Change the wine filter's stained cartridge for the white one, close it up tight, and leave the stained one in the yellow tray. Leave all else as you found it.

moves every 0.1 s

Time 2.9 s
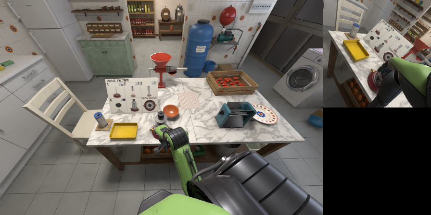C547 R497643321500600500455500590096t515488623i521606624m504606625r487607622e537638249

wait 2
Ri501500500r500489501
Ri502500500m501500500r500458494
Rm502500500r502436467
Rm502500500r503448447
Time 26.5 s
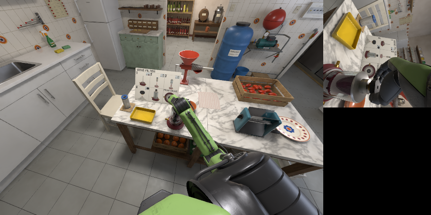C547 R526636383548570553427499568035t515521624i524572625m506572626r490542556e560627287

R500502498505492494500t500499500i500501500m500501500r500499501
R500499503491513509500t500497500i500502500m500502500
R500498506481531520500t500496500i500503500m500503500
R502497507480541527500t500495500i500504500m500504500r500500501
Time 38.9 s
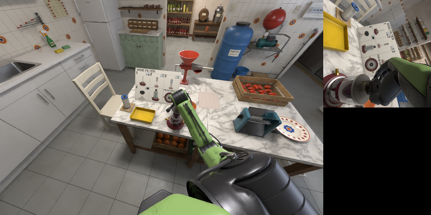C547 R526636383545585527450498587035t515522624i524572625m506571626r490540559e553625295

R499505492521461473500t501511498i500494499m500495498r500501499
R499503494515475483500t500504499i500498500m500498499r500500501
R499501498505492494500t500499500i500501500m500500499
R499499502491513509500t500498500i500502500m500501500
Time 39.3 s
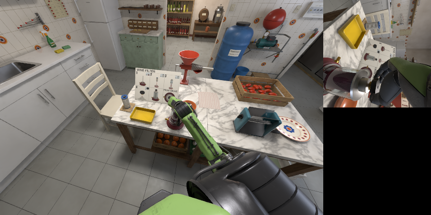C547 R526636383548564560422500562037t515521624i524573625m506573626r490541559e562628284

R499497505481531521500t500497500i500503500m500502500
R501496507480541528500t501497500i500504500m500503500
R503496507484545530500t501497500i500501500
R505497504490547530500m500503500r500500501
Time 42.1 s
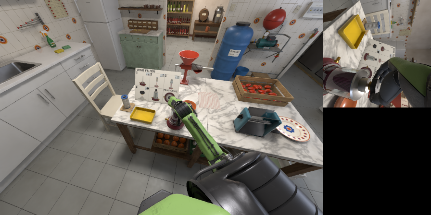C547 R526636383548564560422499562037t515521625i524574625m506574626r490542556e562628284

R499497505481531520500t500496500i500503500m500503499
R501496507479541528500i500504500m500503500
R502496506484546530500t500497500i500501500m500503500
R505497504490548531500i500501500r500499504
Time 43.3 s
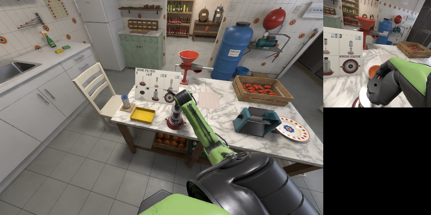C547 R527636383475594523567500574037t515521625i524573626m506573625r490540566e558623297

R495499504484472476500t501515496i499493498m500493497r500500497
R494499504484460471500t501516496i499492498m500493498
R494499502489454470500t501516496i499491498m500493498r500500497
R494500500495451470500i499491499r500500497
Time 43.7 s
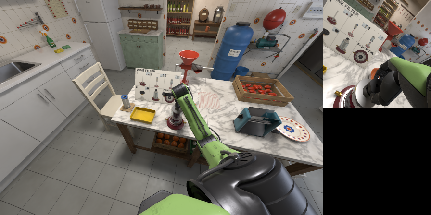C547 R526636383509600499521499598034t515523624i524573625m506572625r490540563e551621303

R494501498500450469500
R495502495506450469500r500500497
R496503494512452468500
R498504493518456470500r500501497
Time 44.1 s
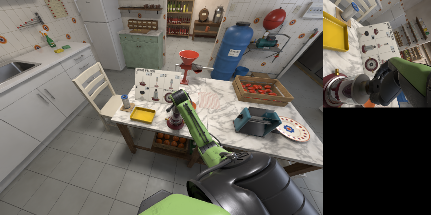C547 R526636383545585527450499587035t515523624i524573625m506572625r490540559e554625295

R498504493521461473500t501512498i499494499m500494499
R499503494515475483500t500504500i500498500m500498500r500500501
R499501498505492495500t500499500i500501500m500500499
R499499502491513509500t500498500i500502500m500501499
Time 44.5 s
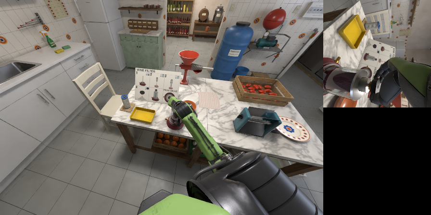C547 R526636383547564560422499562037t515522624i524574625m506573626r490541559e562628284

R499497505481531520500t500497500i500503500m500503499
R501496507479541527500t500497500i500503500
R503496507483546530500i500501500
R505496505490548531500m500501500r500500501
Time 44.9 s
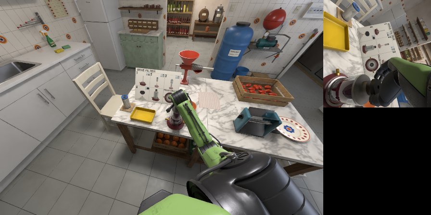C547 R526636383539591515466499594043t514518624i524577625m506576625r490541559e552624298

R506497502496549530500t501499500i500501500r500499504
R506498500502549530500t501499500i500501500r500499505
R506499499507549530500t501504500i500496500m501496500r500500506
R506500498514546531500t500505500m501495500
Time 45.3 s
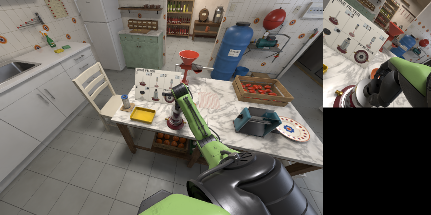C547 R526636383499600501536499593043t515518624i524577625m506576625r490540564e552621302

R506500496519540531500i500495500
R504500496514524520500t500504500i500495500m499500500
R502500498t501504499i500498499m500497499r500500499
R499500500501501501500t501511498i499494499m500495498r500500497
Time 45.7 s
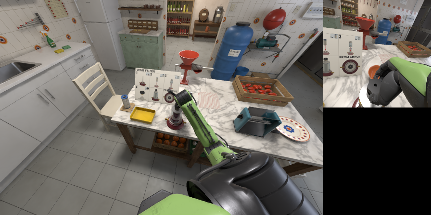C547 R527635383474593525568500573037t515521624i524573626m506573625r490540566e559623296

Rt502517496i499492498m500492498
R499499500499498498500r500500497
R497498502491486487500t502516496i499490498m500492498r500500497
R495498505484471476500t501511498i499493499m500495499
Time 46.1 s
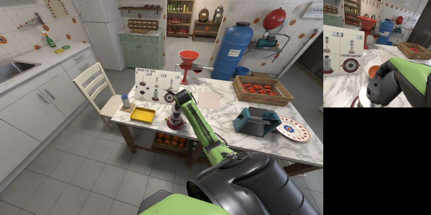C547 R527636383479596518562499578035t516523624i524573625m506572625r490540562e557622298

R494498504484459470500t500512498r500500497
R493499502488453469500t501514497i499492499m500494498r500500497
R494500500495451469500t502515497m500493498
R494501497500450470500t502516496i499491498r500501497
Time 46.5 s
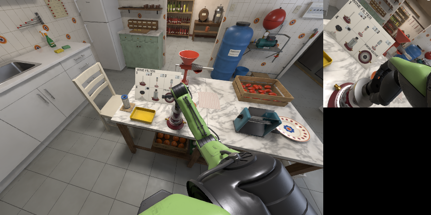C547 R526635384520598501502499600035t516522624i524572625m506572625r490541559e551621302

R495502495506451469500t501517496m500493497
R496503494512452469500m500492497
R498504493518455470500r499501499
R499504493521461473500t500513497i499494499m500494498
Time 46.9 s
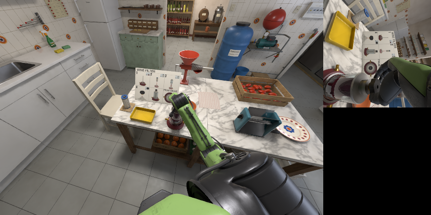C547 R526635383548578541437499578035t516522624i524572625m506572626r490542557e557626291

R500503495515475483500t500504499i500498500m500498499r500501500
R500502498505492494500t500499500i500501500m500501500r501499501
R500499503491513509500t499498500i500502500m500502500
R500498506481531521500t499496500i500503500m500503500
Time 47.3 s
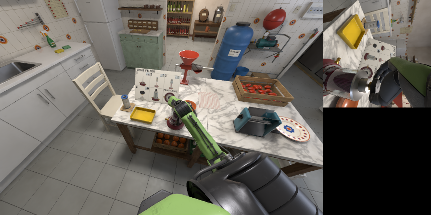C547 R526635383548569553427499568038t516521624i524574625m506574626r490541557e560627287

R501497507480541528500t500496500i500503500m500503500
R502496507484545530500
R505496505490547530500i500501500r500500501
R506497502495549530500t500499500r500499504
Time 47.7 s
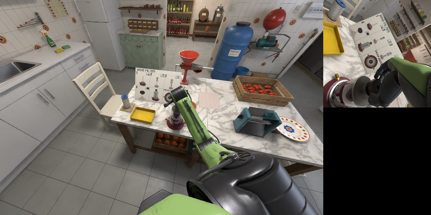C547 R526635383530595506483499598045t516517624i524577625m506577626r491541557e551622301

R506498500501549530500t499499500r500499506
R505499499507549530500t499504500i500497500m500495499r499499508
R506501497515546532500t499505500i500496500m500494499
R507501496519540531500i500496500
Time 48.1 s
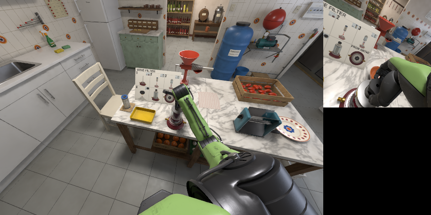C547 R526635383488599509551499586040t515519624i524574625m506574625r490540566e555622300

R505500496513523519500t500504500i500496500m501500500
R501499499503505505500t500499500i500499500
R496499503492487488500t500505499i499498500m500497499r500500499
R495498504484472477500t501512498i499495499m500494498r500500497
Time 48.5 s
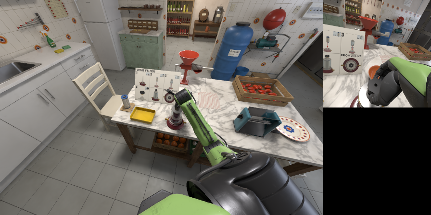C547 R527635383480596517562499579038t515520624i524573625m507574625r490540566e557622298

R494499504484460471500t501509499i499496500m500495499
R494499502489454470500t500510498i500496499m500495499r500500497
R495499499495451470500t500511498i500495499m500494499r500500497
R495501497500450469500t500513497
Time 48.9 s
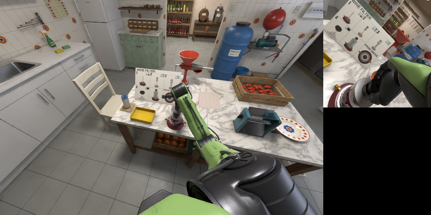C547 R526635383520598501502499600036t516522624i524572625m506573625r490540562e551621302

R495502496506450469500t499515497i499494499m500493498r500500497
R496503494512452469500t499516496i499493499m500493497r500501497
R498504493518455470500i499494499
R500504493521461473500t499512497i500495499m500494498
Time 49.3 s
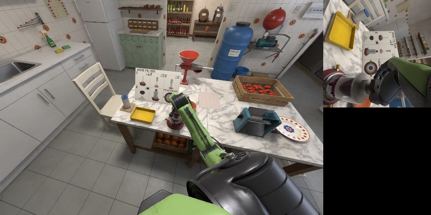C547 R526636383548578540437499578035t516522624i524572625m506573625r490541559e556626291

R500503495515475483500t500504500i500498500m500498500r500499501
R500501499505492495500t500499500i500501500m500501500
R500499503491513509500t500497500i500502500m500501500
R500497506481531520500t500496500i500503500m500503499
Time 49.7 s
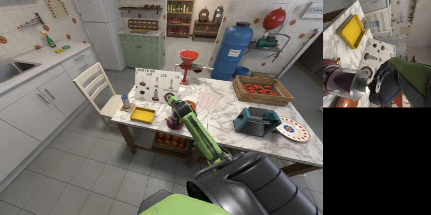C547 R526636383549569553427499568039t516521624i524574625m507575626r490540560e560627287

R501496508480541528500t500496500i500503500
R502497507484545530500
R505497504490548531500t499498500i500501500m500501500r500500503
R505497502496549530500r500500504
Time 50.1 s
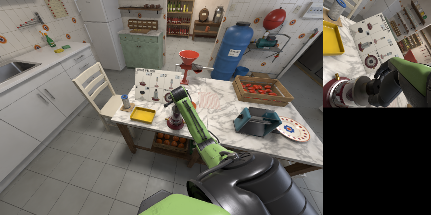C547 R526636383530595506483499599045t516517624i524577625m507577625r490540560e551622301

R506497501502549530500r500500505
R506499499507549530500t499505500i500497500m500496500r500501504
R506501497514546531500i500496500m500495500
R506501496519539531500i500496500m500495500
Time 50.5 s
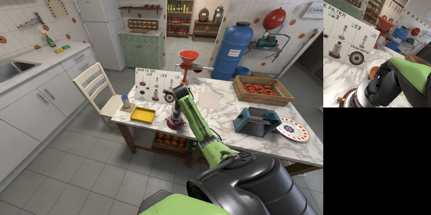C547 R527635383488599509551499586040t515520624i524575625m507575625r490540566e554621300

R504500496514524520500t500504500i500496500m499500500
R502499498505509508500t501499500i500496500m500501500
Rt501504499i499499500m500497499
Rt501510498i499496499m500494498r500500497
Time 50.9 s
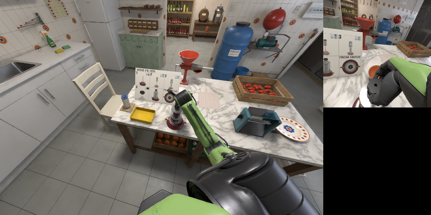C547 R527635383474593525568500573038t514520624i524573625m506574625r490541566e559623296

R499500500499498498500i499497499
R497499502491485487500t501511498i499496499m500495499
R495498504484471476500t501511498i499495499m500495499r500500497
R494498505484460470500t500512498m500494499
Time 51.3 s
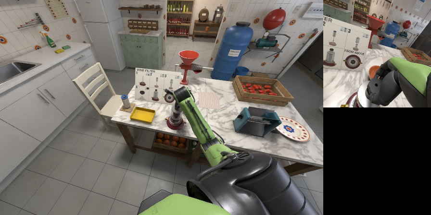C547 R526635384488599509552499586036t515522624i523573625m506573625r490541563e554622301

R494499503488454469500i500494499m500493498r500500497
R495500500495451469500t500513497r500501497
R495501497500450470500t501516497i500494500m500493498
R495502495506451469500t500518496i499493499m500492497r500501497
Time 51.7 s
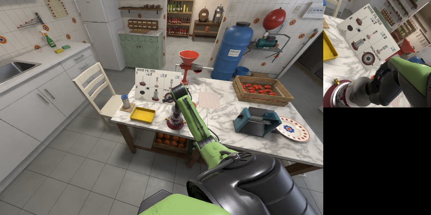C547 R526635384530595506484499599035t515522624i524572625m506572625r490542559e551622301

R496503494512452469500t500517496
R498504493518455470500r500501498
R499504493521461473500t500512497i500494499m500494498
R499503495515475483500t500504499i500498500m500498499r500500501
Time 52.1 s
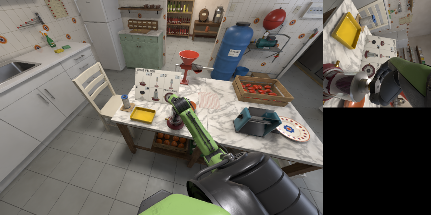C547 R526636383549569553427499568035t515522624i524572625m506572626r490543557e560627287

R499501498505492495500t500499500i500501500m500501500
R499499503491513509500t500497500i500502500m500502500
R499497506481531520500t500497500i500503500m500503500
R501496507480541528500t501497500i500503500m500503500
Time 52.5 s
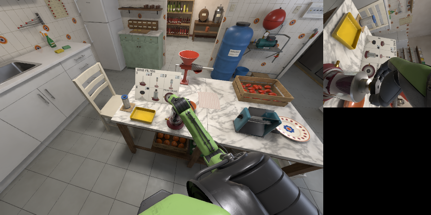C547 R526636383548578541437499577041t515519624i524575625m506575626r490542558e556627291

R502496506484545530500t500497500i500502500m500503500
R505496504490548531500t500498500r500499502
R506497503495549530500r500499505
R506498501501549530500m500500499r500499505
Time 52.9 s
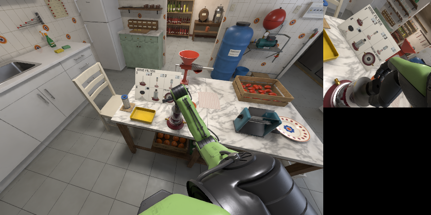C547 R526635384520598501501499600046t515517624i524577625m506578626r490541560e550621303

R505499499507549530500t500505500i500496500m500495499r500499506
R506500497515546531500m500494499
R507501496519540531500i500496500m500495500
R505501496513523519500t500504500i500496500m500501500
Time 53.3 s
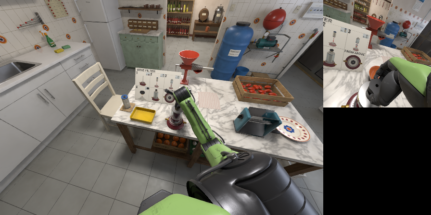C547 R527635383479596518563499578038t515520624i524573625m506574625r490540566e557622298

R501499499503505505500t501502500i500499500m500499500
R496499503492487488500t501509499i499496500m500496499r500500498
R495499505484472477500t501515497i499493499m500492498r500500497
R494499504484461471500t501516496i499492498
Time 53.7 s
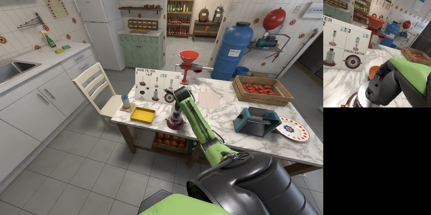C547 R527635384488599509552499586036t515522624i524573626m506572625r490540564e554621301

R494499502489453470500t501518496i499490498m500492498r500500497
R494500500495450469500t502517496r500500497
R495501498500450469500
R495502495506451469500r500501497
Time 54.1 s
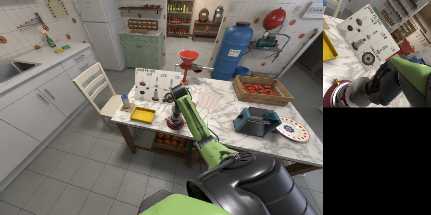C547 R526635384530595506484499599035t516522624i523572625m506571625r490540561e551622301

R496503494512452469500
R498504493518456470500
R499505493521461473500t500513497i500493499m500494498r500500498
R499504495515475483500t500504499i500498499m500498499r500499500
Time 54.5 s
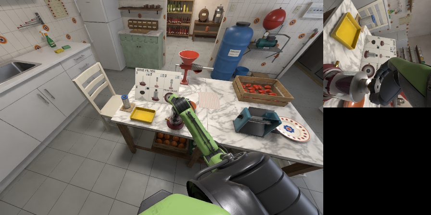C547 R526635383548569553427499568035t515522624i524572625m507572626r490541558e560627287

R500502498505492494500t500499500i500501500m500501500r500500501
R500500503491513509500t501498500i499502500m500502500
R500498506481531521500t501497500i500503500m500503499
R501496507480541528500t501496500i500504500m500503499
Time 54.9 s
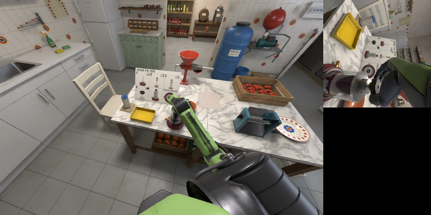C547 R526636383548578541437498577040t515520624i523574625m506575626r490541559e556627291

R502496506484545530500i500503500m500503500
R505496505489548530500i500501500
R506497503495549530500r500499503
R506498501502549530500r500499505
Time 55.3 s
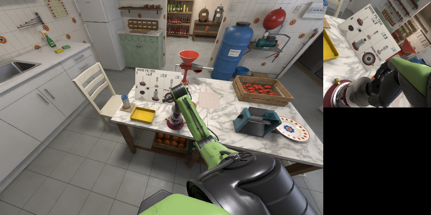C547 R526635383520598500501500600046t516517624i524577625m507577626r490541560e550621303

R506499499508549530500t499505500i500497500m500495499r500499506
R506500497514546531500i500496500m500494499
R506501496519540531500i500496500
R504501496514524520500t500504500i500496500m499500500
